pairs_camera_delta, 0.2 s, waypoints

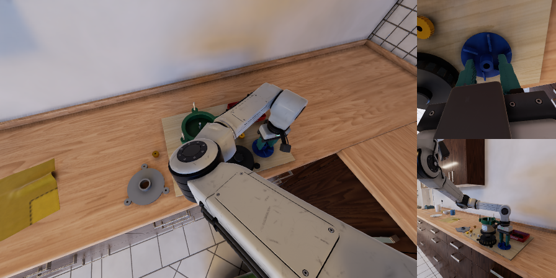R 234 22 641, 0 52 86, 97 -22 13, 40. Base. Head -14 59. Camera 600, 0 -52 -86

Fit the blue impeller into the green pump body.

position x=+0 y=-1 z=+0 grip=-40 | base forward=+0 left=+0 turn_left=+0.0 | head pan=+0.1 tilt=+0.0
